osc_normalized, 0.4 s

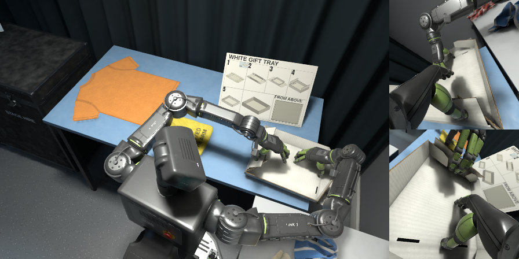R 502 -403 815, 2 1 -100, 20 98 2, 96, tips 16 -8 123, 21 106 124, 4 107 125, -12 107 122, -28 105 102. L 415 -246 884, 4 -6 -100, -40 92 -7, 96, tips 16 10 123, 21 -106 124, 4 -106 126, -12 -107 122, -28 -104 102. Base. Camera -324 -269 1892, 56 29 -78, 48 -88 1

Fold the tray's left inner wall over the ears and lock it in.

[0.000, 0.000, 0.000, 0.000, 0.000, 0.000, -1.00, 0.000, 0.000, 0.000, 0.000, 0.000, 0.000, 0.000, 0.000, 0.000, 0.000, 0.000, 0.000, 0.000, 0.000, 0.000, -0.002, 0.001, -0.013, 0.000, 0.000, 0.000, -1.00, 0.000, 0.000, 0.000, 0.000, 0.000, 0.000, 0.000, 0.000, 0.000, 0.000, 0.000, 0.000, 0.000, 0.000, 0.000, 0.000, 0.000, 0.000]
